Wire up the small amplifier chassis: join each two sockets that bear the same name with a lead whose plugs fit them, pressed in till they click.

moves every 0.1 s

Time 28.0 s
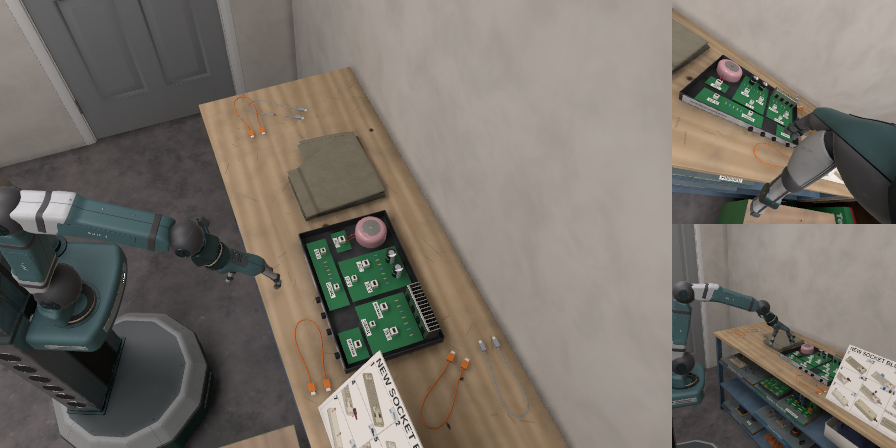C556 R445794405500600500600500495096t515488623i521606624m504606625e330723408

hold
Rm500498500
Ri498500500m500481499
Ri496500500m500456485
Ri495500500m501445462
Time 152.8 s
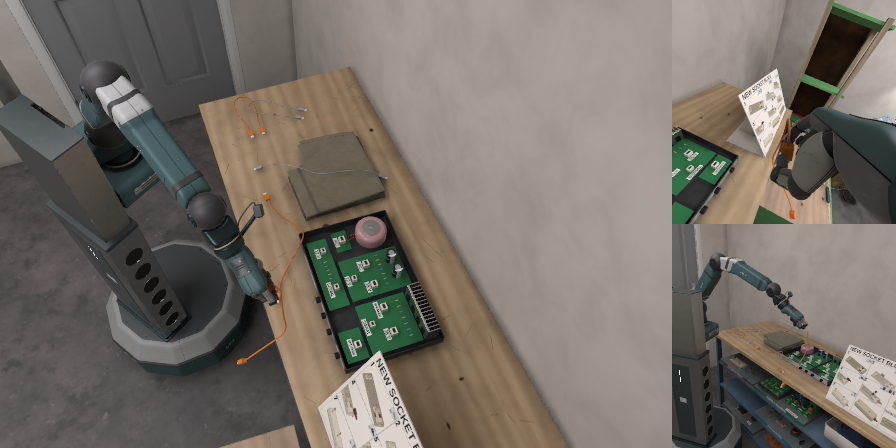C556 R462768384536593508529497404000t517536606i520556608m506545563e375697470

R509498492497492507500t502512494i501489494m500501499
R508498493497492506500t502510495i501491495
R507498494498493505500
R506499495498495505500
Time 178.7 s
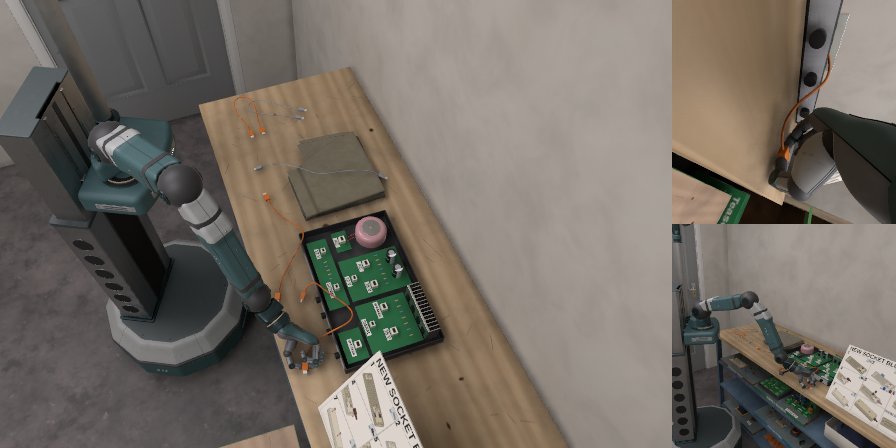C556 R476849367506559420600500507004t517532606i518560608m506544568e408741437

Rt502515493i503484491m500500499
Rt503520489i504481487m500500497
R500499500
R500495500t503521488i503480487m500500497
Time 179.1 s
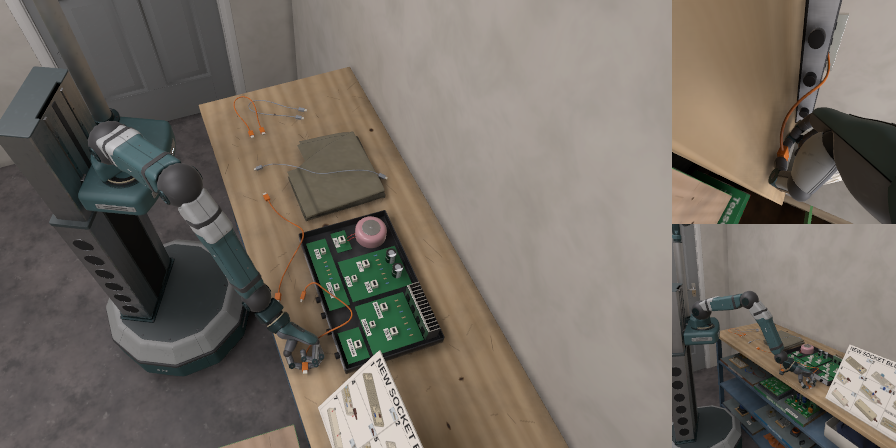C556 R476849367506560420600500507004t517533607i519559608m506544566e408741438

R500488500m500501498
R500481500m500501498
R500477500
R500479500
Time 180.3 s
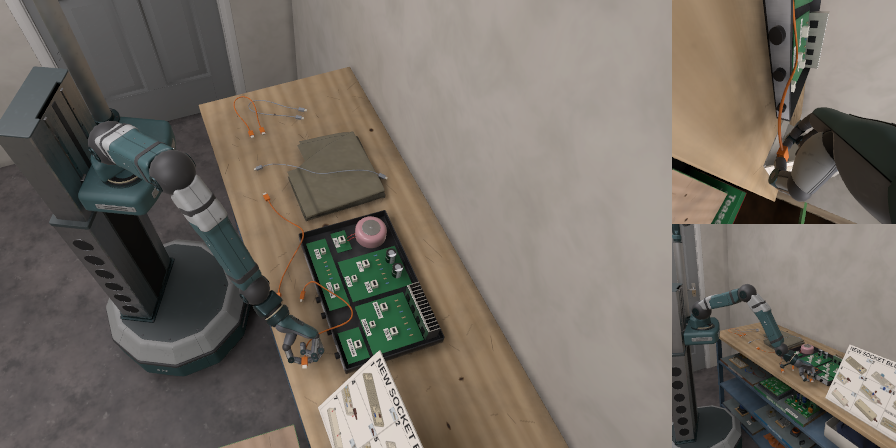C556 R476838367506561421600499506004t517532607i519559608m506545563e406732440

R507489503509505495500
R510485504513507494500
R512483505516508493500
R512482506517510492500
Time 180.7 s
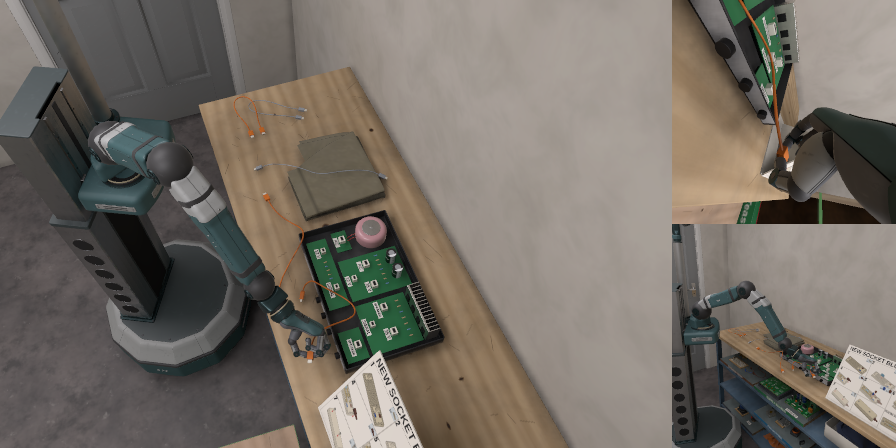C556 R481832369504575434599489494004t517532607i519559608m506545563e405728442

R512482506517510492500
R513482506516510492500
R513483506517511493500
R514483506517511492500
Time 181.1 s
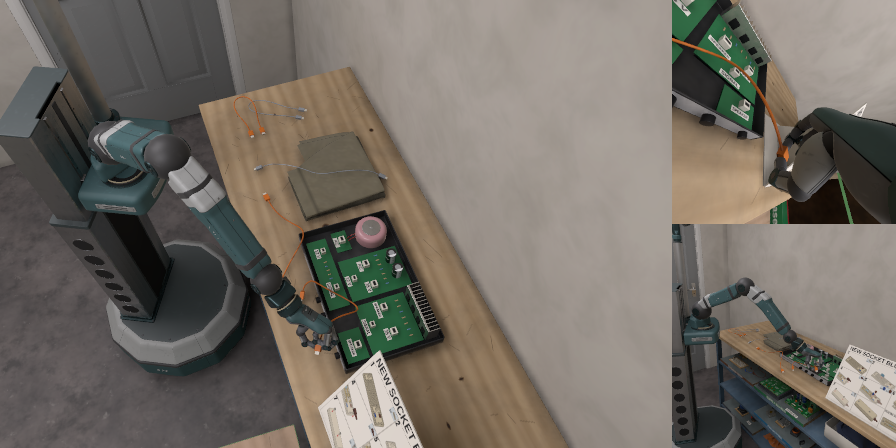C556 R486825373505589454595482474004t517532607i519559608m506545563e405725444

R516485507516512491500
R518489507516513490500
R520494508516513489500
R522497509515513489500
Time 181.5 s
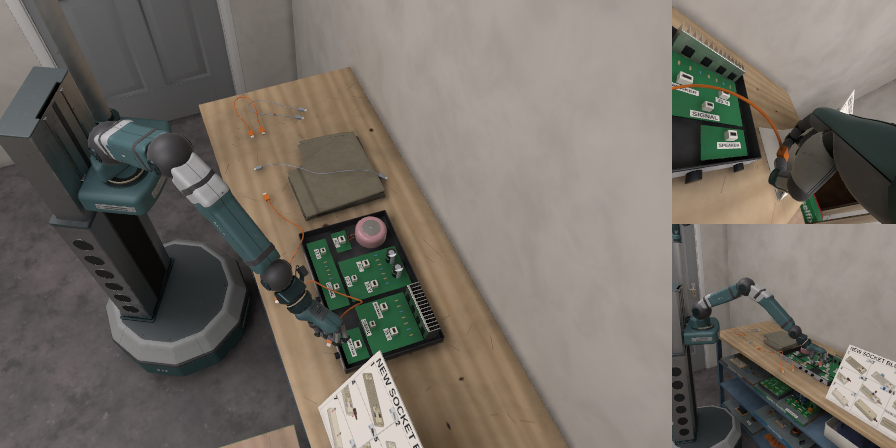C556 R494821377512596475584477452004t517532607i519559608m506545563e406725446

R523498509515513488500
R523499508515513488500
R523499508515513488500
R523499509515513488500
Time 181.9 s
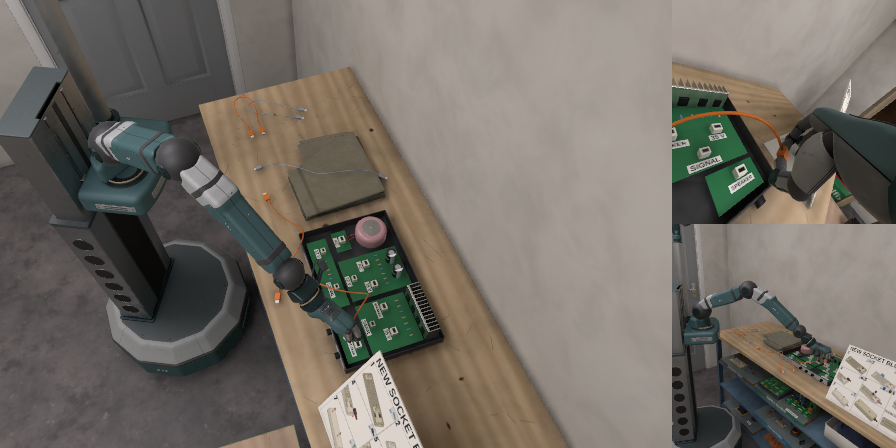C556 R505821381526596493569477431004t517532607i519559608m506545563e409729446

R523500510515513488500
R523500509515513488500
R523504509514513487500
R524509510513512485500
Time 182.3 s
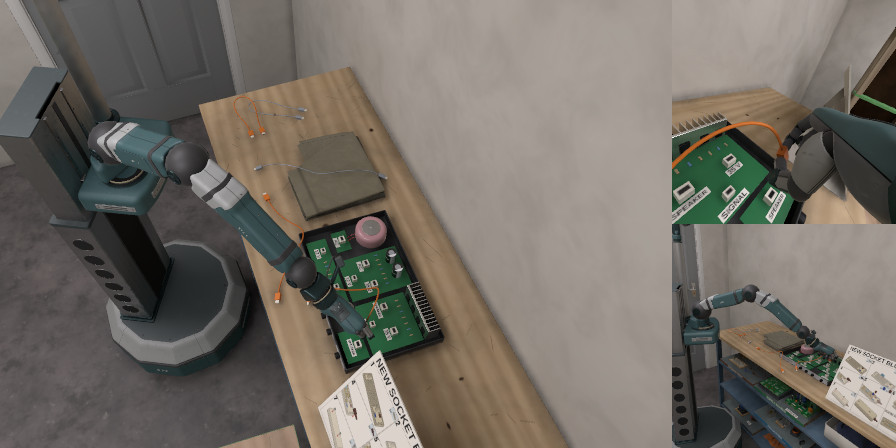C556 R515822385544590507550483415004t517532607i519559608m506545563e413734447

R524513510512511484500
R523515509511510485500
R522515509511509485500
R519515508510508486500
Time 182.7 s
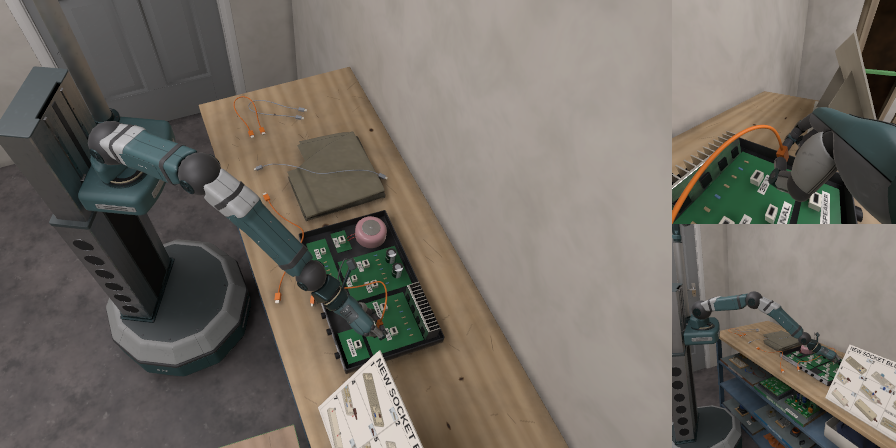C556 R526827390564576514533489406004t517532607i519559608m506545563e418744448

R514519505507505490500
R509522503505503494500
R504520502
R501515501501501498500
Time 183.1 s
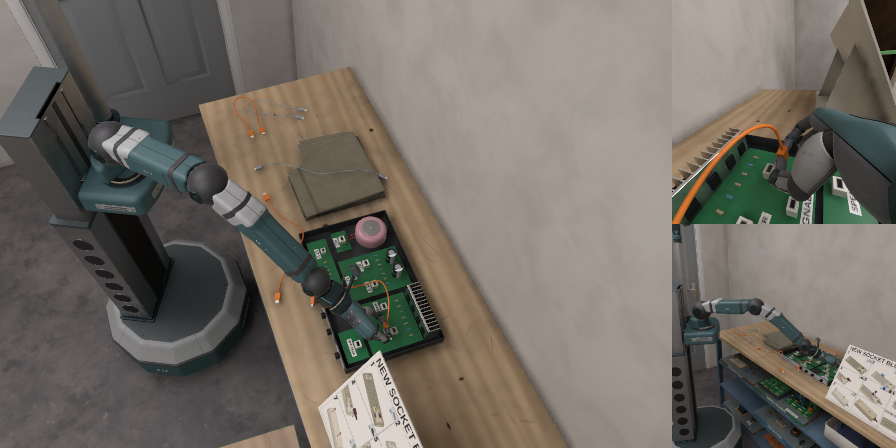C556 R530835391570570515528492404004t517532607i519559608m506545563e420754448

R500508500500500499500t504522487
hold
hold
hold
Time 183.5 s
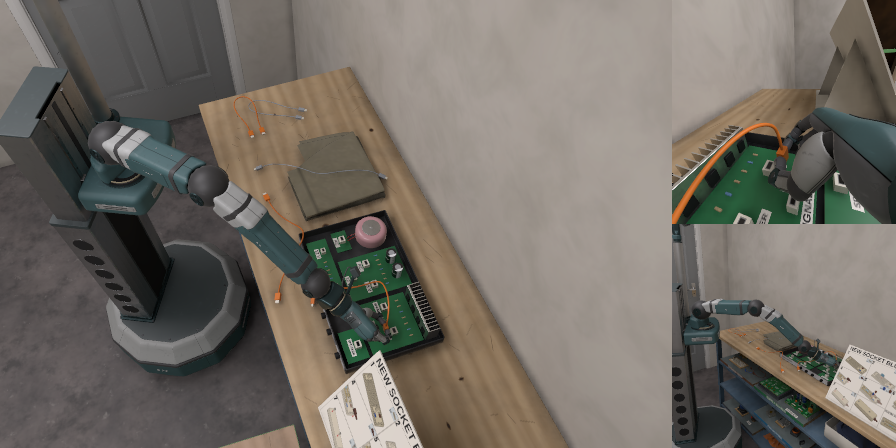C556 R530837391571569515528492404004t518532607i519559608m506545563e420756448

hold
R503501501500499501500t504526482i505476482
R508502502499498502500t504527481i505475481
R513503503499497504500t504528480
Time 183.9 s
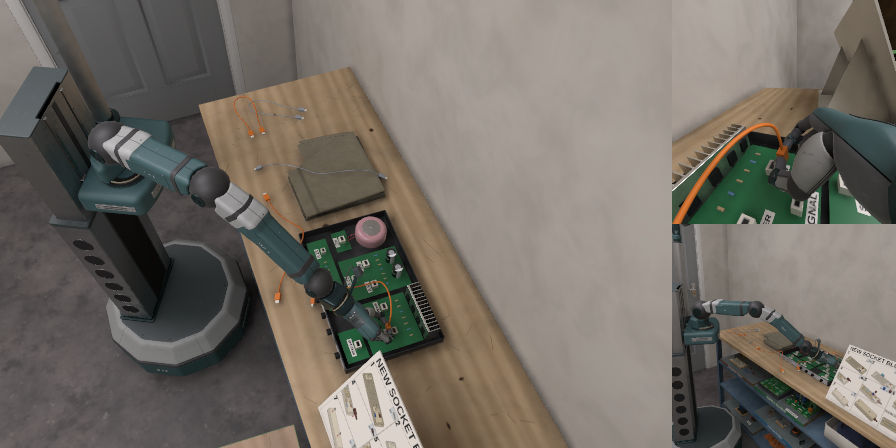C556 R532837391569570516530492405004t518532607i519559608m506545563e421758448

R516504503499497504500i506474480
R512505503499497503500
R506505502
hold
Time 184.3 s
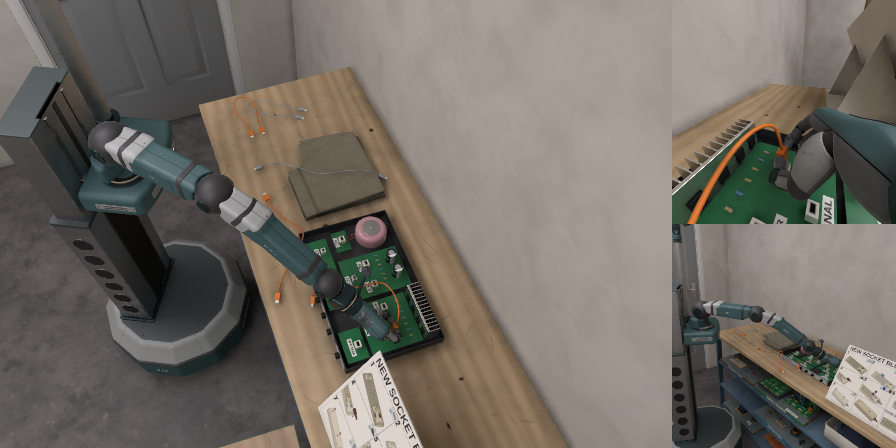C556 R536840393565574517534492406004t518533607i518559609m506545563e422765449

hold
hold
R500500500499499499500
R501500500498499498500
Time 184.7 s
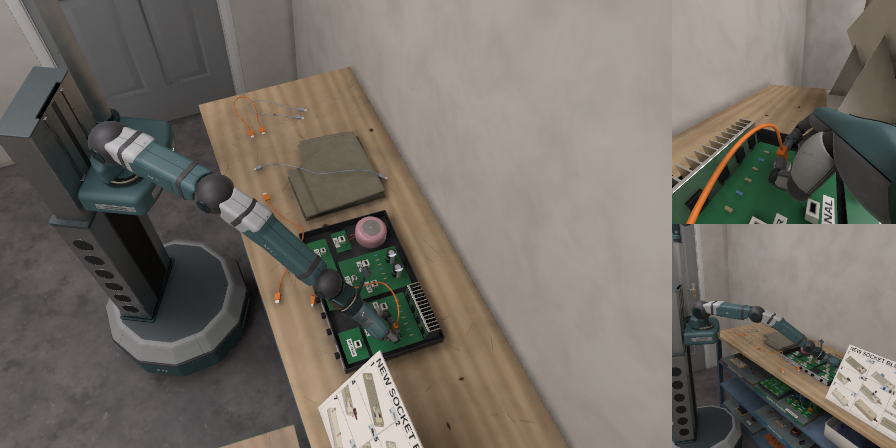C556 R536840392566573517534491406004t518533607i518559609m506545563e422765449

R501502501
R500503501
R500503500
R500504500
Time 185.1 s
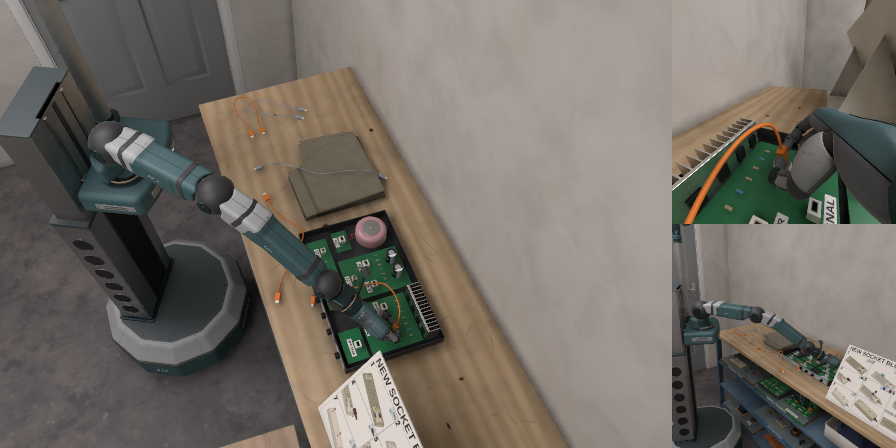C556 R537840393567573516534490407004t519533607i518559609m506545563e422766449

R500505500
R500505500500500500500
hold
hold
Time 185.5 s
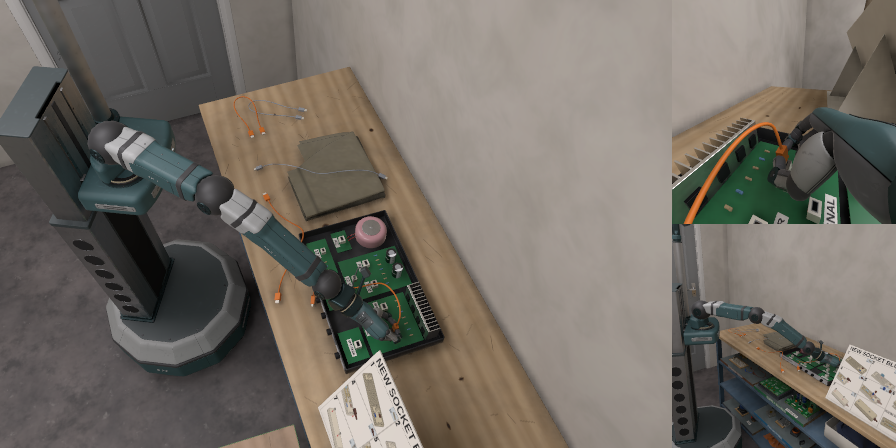C556 R537841393567573516534489407004t519533607i518559609m506545563e422767449

R498506499
R497506499
R497507499
R498508499
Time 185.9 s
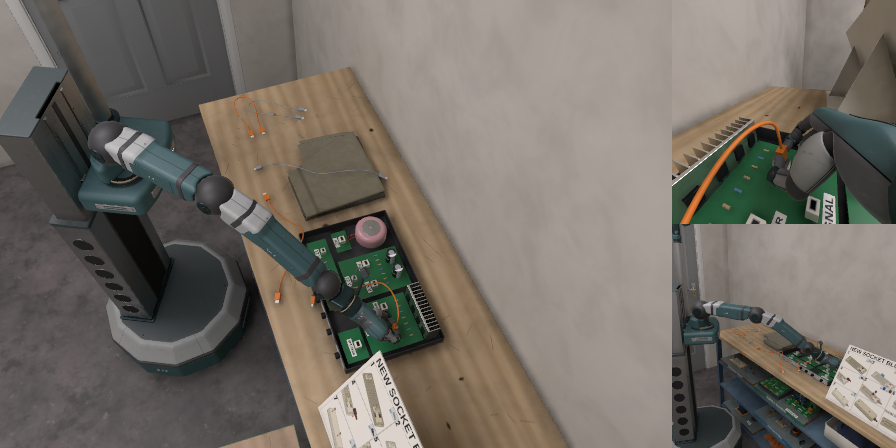C556 R536841392567572516534489407004t521533607i518559609m506545563e422767449

R499509500
R499510500
hold
hold
R499511500
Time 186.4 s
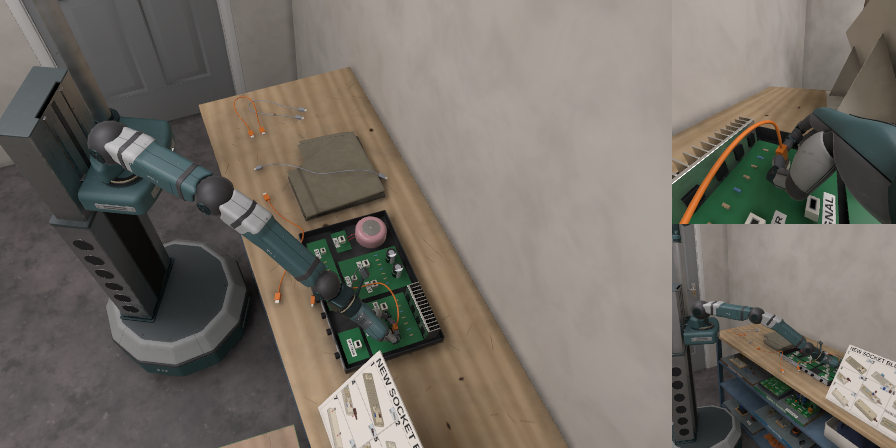C556 R536841392567572516534489407004t521533607i518559609m506545563e422767449

R499513500
R499513500
R499513500
hold
hold
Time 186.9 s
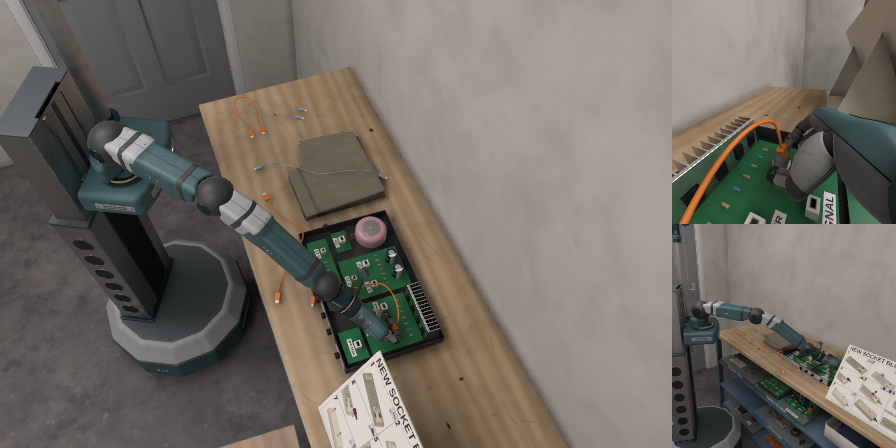C556 R536842392568572516534488407004t521533607i518559609m506545563e422768449

R500506500t500515492i503485491
R500500500t500500501i500499500
R501499500t500498500i499502500
R501498500t500496500i499504500
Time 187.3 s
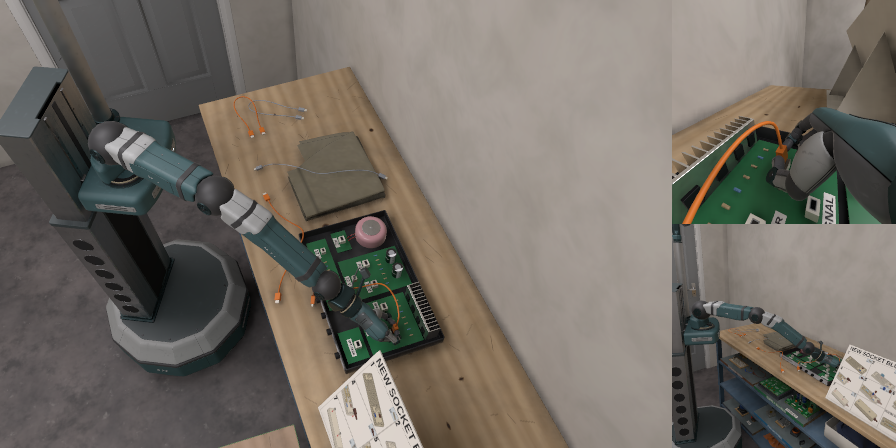C556 R536841392567573516534490407006t521531607i518560609m506545563e422767449

R501496501t499494499i499507499m500499503
R501492501t498495500m500499506
R501489501t498498499i500503499
R501487501t498502500m500500506
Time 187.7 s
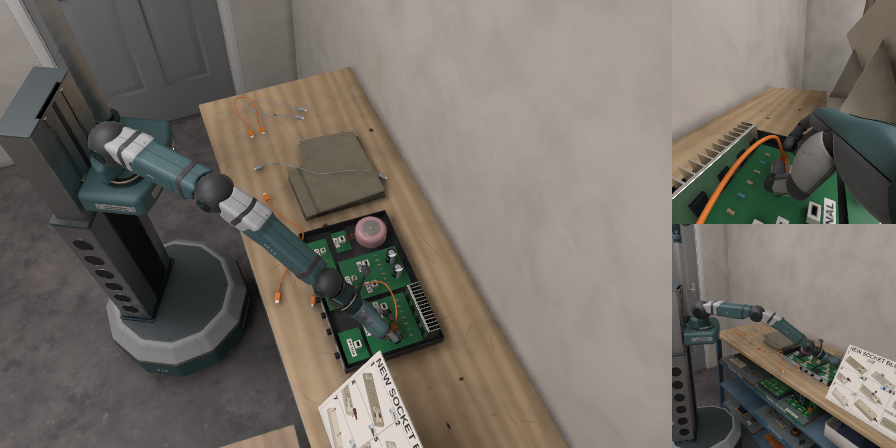C556 R537838393567573516534489407013t519527607i517566608m506544569e422764449

Ri500499500m500500505
R500497500i500499500m500500505
hold
hold
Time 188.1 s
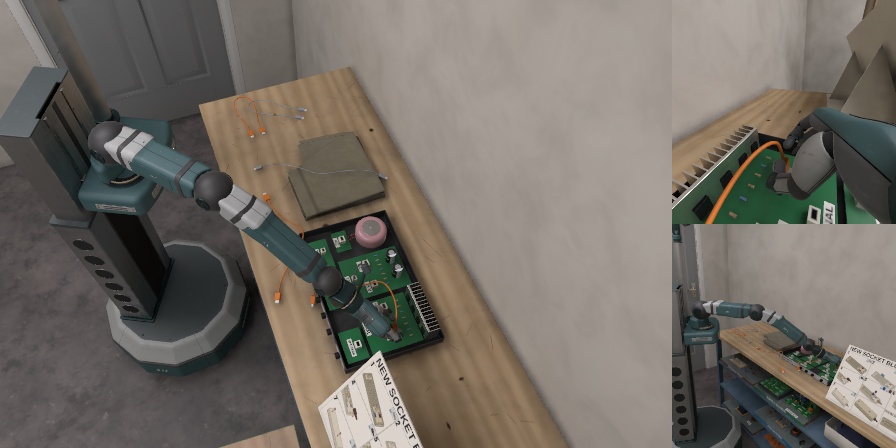C556 R537836393567573516534490407011t518529607i517565608m506544574e422763450

hold
hold
R500501500
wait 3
R500501501t500504500i501495500
R500502502
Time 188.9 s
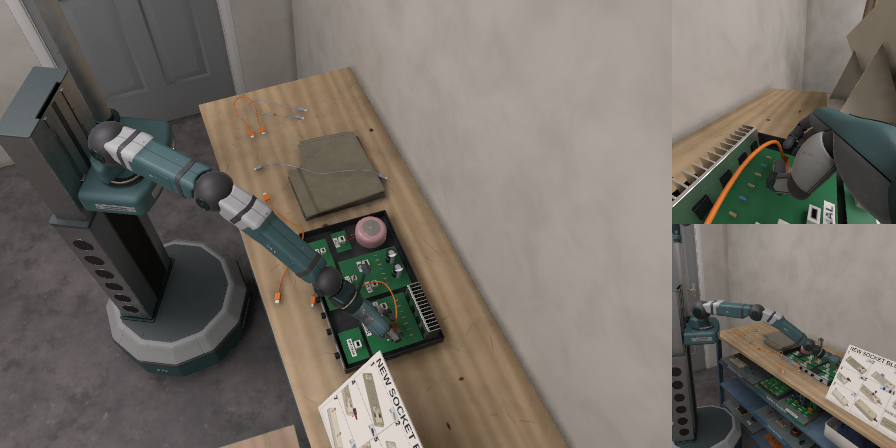C556 R537837393567573516534490407011t518529607i517565608m506544574e422763450

Ri501495500
Rt500502500i501495500
Rt500502500i500495500
Rt500498500i500495500
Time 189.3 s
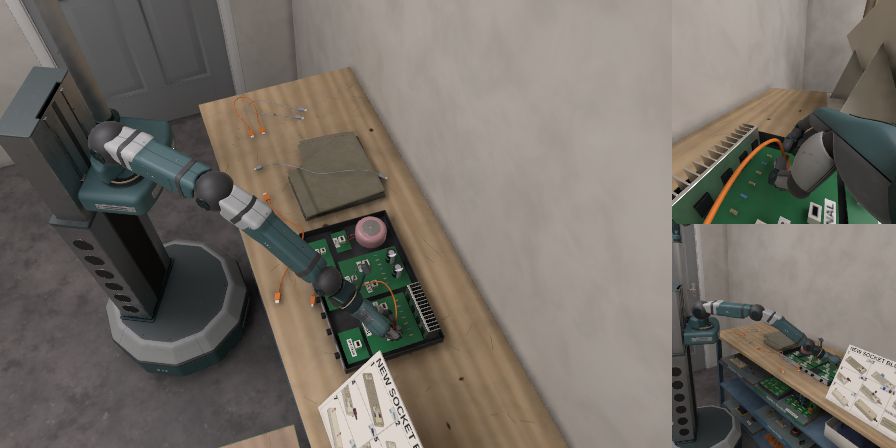C556 R537837393567573516534490407002t518533607i519558608m506544574e422763450

R500502500i500495500
R500504500t500498500
R500506499t501511495i502491494m500500498
R499507498t502522488i504484487m500500497
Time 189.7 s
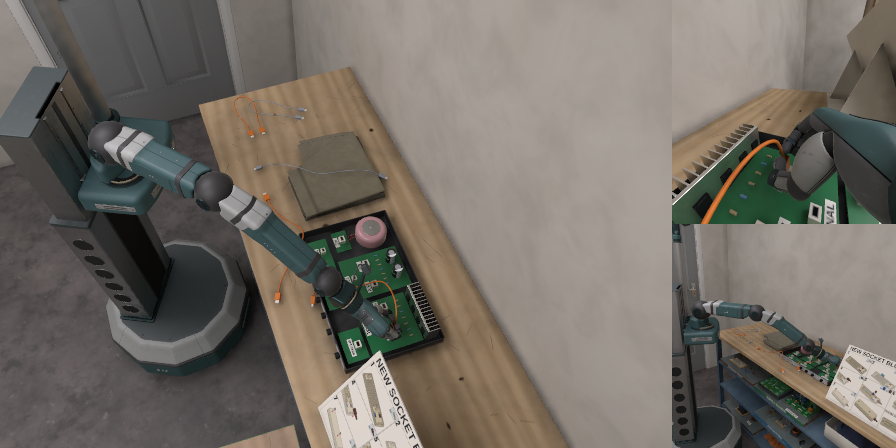C556 R537837393567572516534489407000t518533606i519551607m506544574e422764450

R499510498t503528482i505479482m500500497
R499512498t502523485i504481485m500500497
R499515499m500500497
R499519500t502522486i504480486m500500497
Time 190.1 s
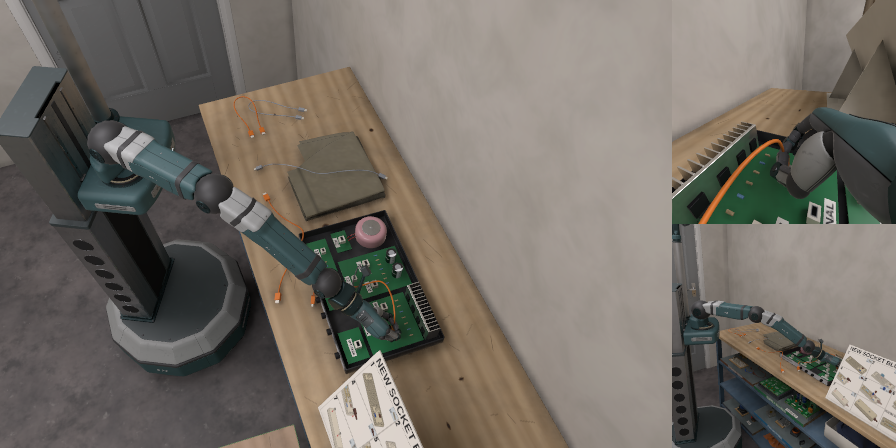C556 R537838392567572516534489407000t520540603i520550604m507544570e422766449

R499522501t502522485m500500497
R499526501m500500497
R499527501i505480485m500500497
Rm500500497
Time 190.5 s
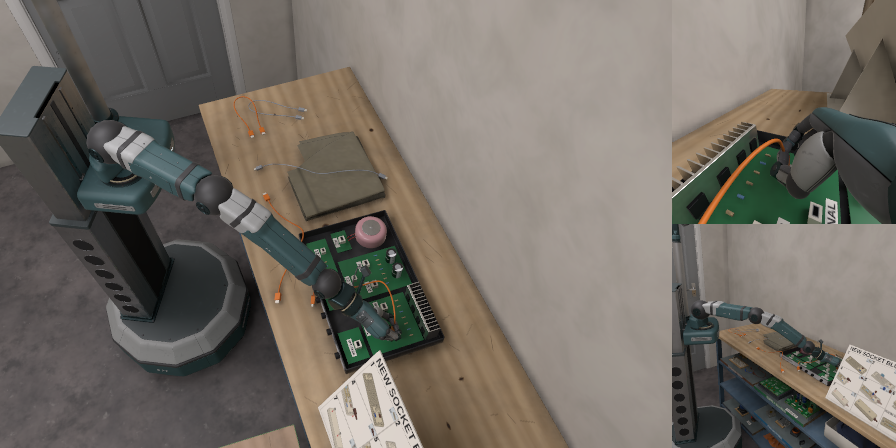C556 R537839392568572516534488407000t520540603i520550604m507544566e422768449

Rt502522486m500500497
Ri505480487m500501498
R499523501i504480487
R499510502t501516492i503486493m500500502
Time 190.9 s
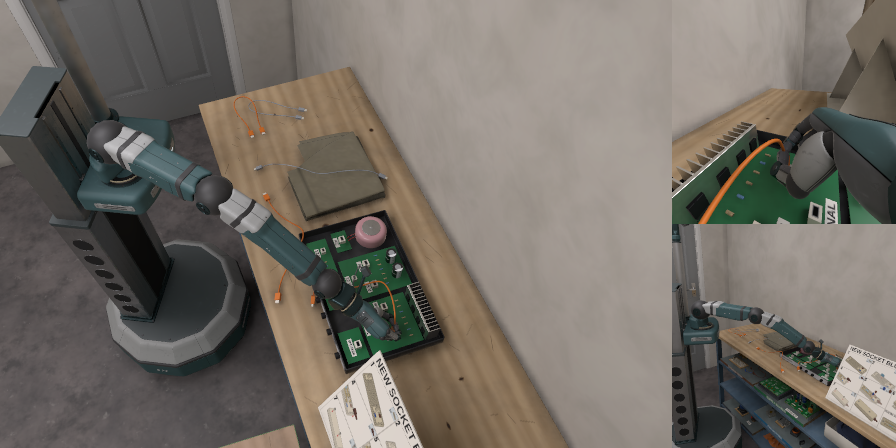C556 R537839392568572516534489407000t520540603i520550604m507545563e422768449

R500497502t499505499i500498500m500497504
R500494501t498496503i499508503m500499509
R498494501t498496502i498509502
R490495497499501499500t499496501i499508502m499501506
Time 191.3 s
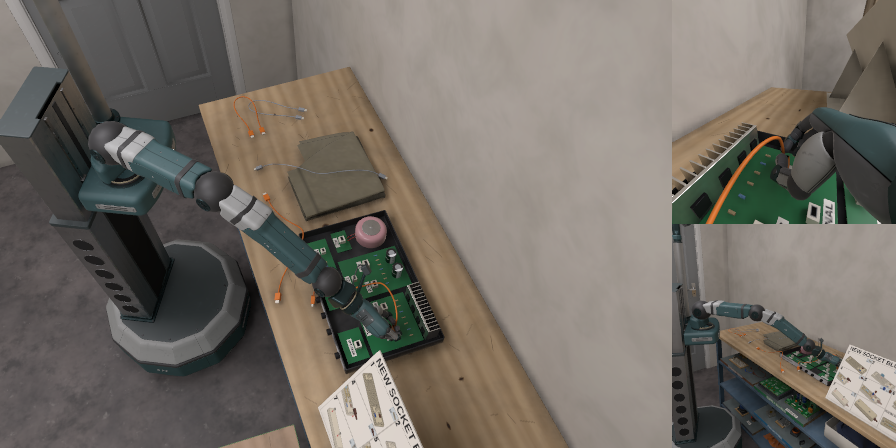C556 R536837393567573516534490407000t518536606i518558607m507543572e422763449

R482497494
R486500496500501500500t500499500i500501500m500500502
R495500498i500499500
hold
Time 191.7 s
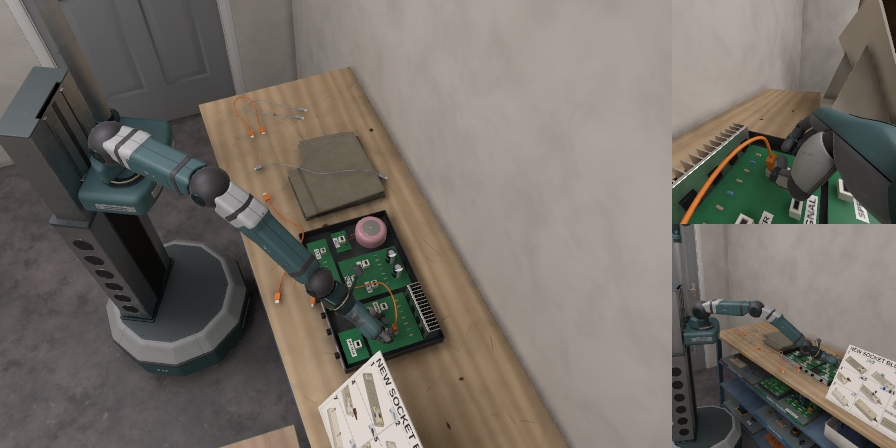C556 R532837391567573515533489406002t518535606i518559608m506543574e421757448

hold
R499500499
R499500499500500500500
Rt500504500i500495500
hold
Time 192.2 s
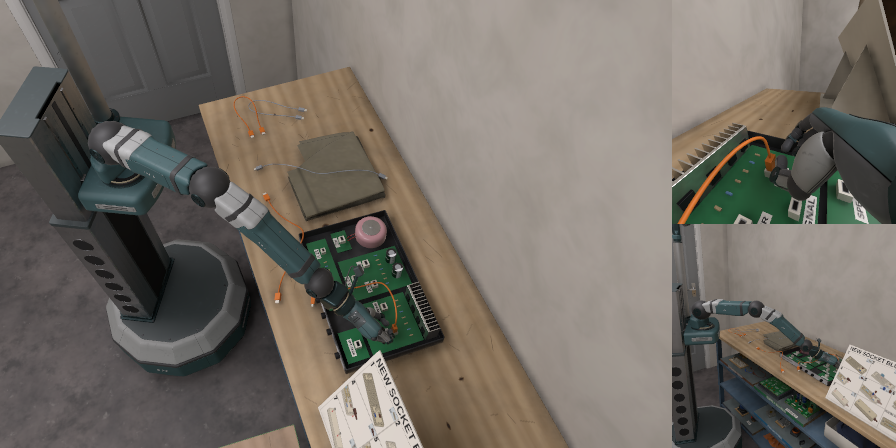C556 R532837391567573515532489406000t518535606i518558608m507543574e421757448

Ri501495500
Rt500502500i501495499
hold
Rt500503500
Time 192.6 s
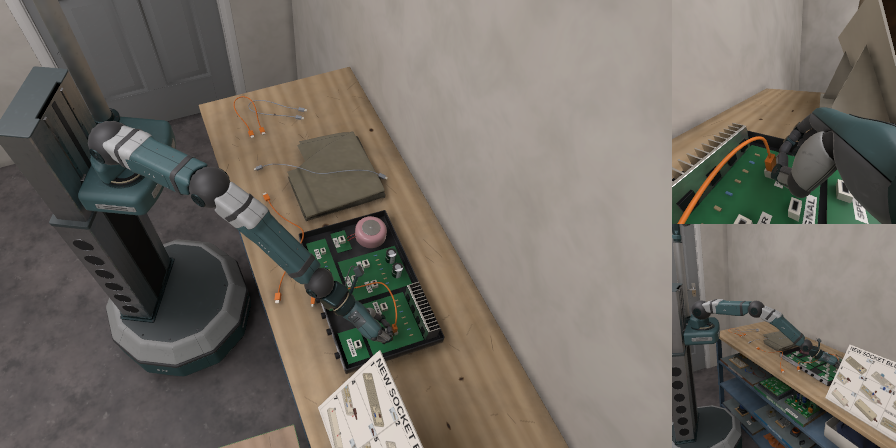C556 R532837391567573515532489406000t518539606i519552608m507543574e421757448

R499498500t500504500i500499500
R498495499t500502500
R495488498500501500500t500501499i500497499m500500499
R491480497t500501498m500500497
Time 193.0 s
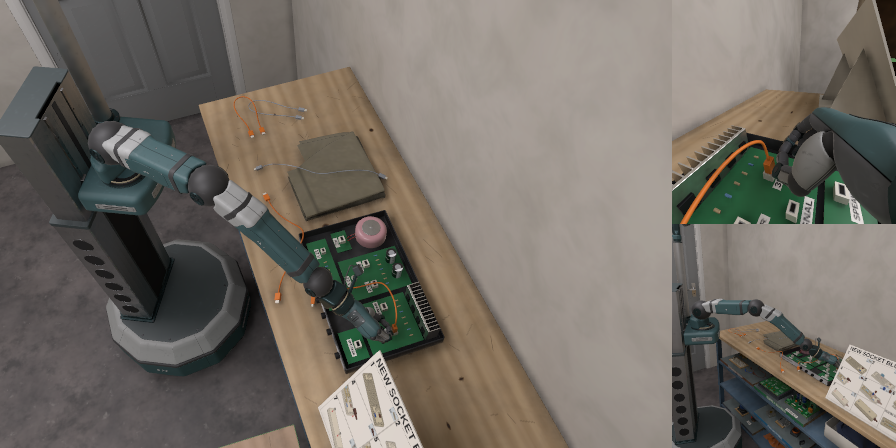C556 R531834390567573514532489406000t517540607i519552608m507543574e420754448

R487471496500501500500
R485465495500502500500m500500497
R485465495m500500497
R486469496500501501500
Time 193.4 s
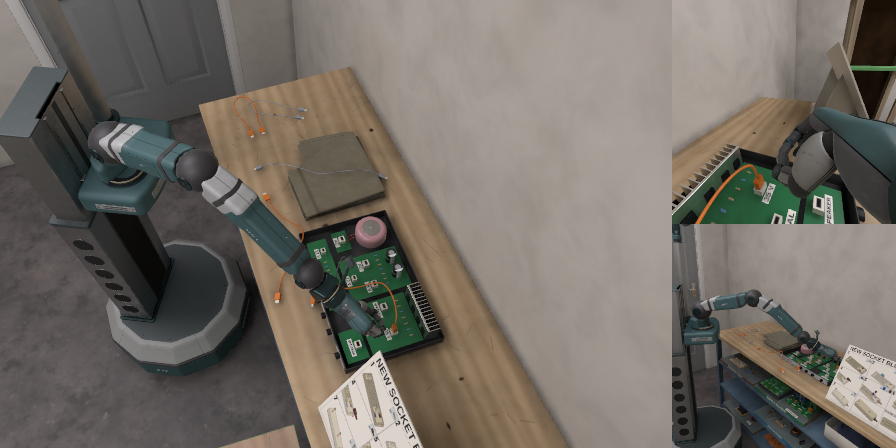C556 R525820388568572513530489405000t517539606i519551608m507543570e416740448

R489477497500501501500
R494485498m500500499
R497492499
hold
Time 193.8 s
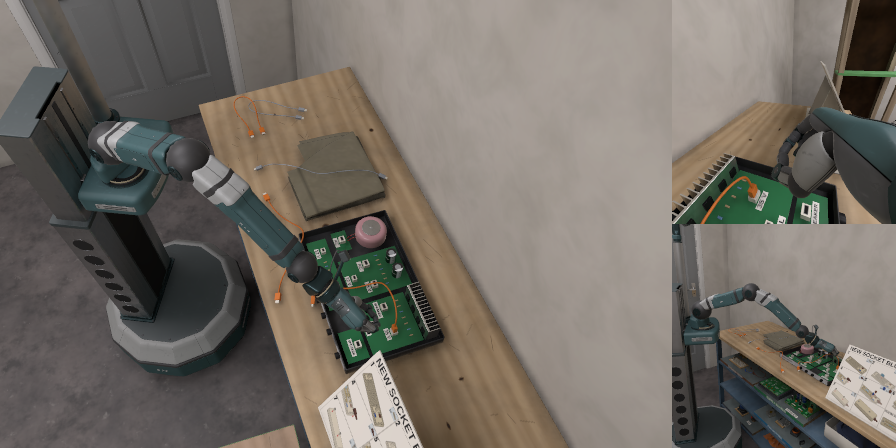C556 R521813387567573512529489405000t517539606i519551608m507543569e413733449

hold
hold
R496503502500501499500t500500499i500500499
R490506506500501498500t500493501i499509500m500500502
